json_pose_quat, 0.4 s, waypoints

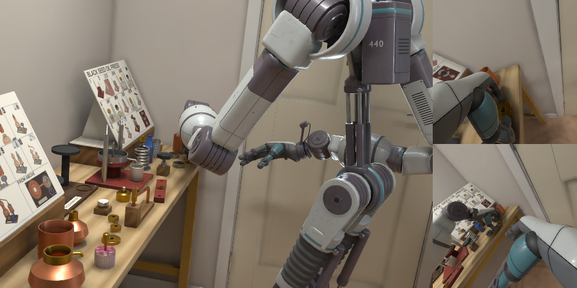R 390 -166 68, 37 83 -42, 87 -46 -16, 119, tips 21 -14 152, 30 130 154, 6 130 154. L 670 -146 -1, 0 -1 -100, -82 57 -1, 25, tips 24 -26 133, 25 -89 135, 9 -54 93. Base. Camera -663 1419 634, 59 -76 -26, -77 -63 11
{"right": {"position": [0.390, -0.166, 0.068], "rotation": [0.332, -0.742, -0.398, -0.425], "gripper": 0.119, "thumb": [0.021, -0.014, 0.152], "index": [0.030, 0.130, 0.154], "middle": [0.006, 0.130, 0.154]}, "left": {"position": [0.670, -0.146, -0.001], "rotation": [0.001, 0.462, -0.887, 0.004], "gripper": 0.025, "thumb": [0.024, -0.026, 0.133], "index": [0.025, -0.089, 0.135], "middle": [0.009, -0.054, 0.093]}, "base": [0.000, 0.000, 0.000]}

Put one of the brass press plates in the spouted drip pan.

{"right": {"position": [0.389, -0.166, 0.068], "middle": [0.006, 0.130, 0.155]}, "left": {"position": [0.669, -0.146, -0.002], "gripper": 0.009, "thumb": [0.025, -0.033, 0.132], "index": [0.026, -0.081, 0.133], "middle": [0.009, -0.054, 0.090]}, "base": [0.001, 0.000, 0.000]}
